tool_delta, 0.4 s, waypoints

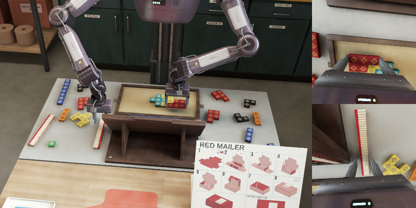R -234 1171 1236, 0 100 0, -100 0 5, 41. L 130 1165 1356, 1 100 0, -100 1 8, 89. Base. Camera 1204, 2 65 76, 100 -2 0

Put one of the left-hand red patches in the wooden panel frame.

R504500509499500501500 L501500512500500500495 B500500500
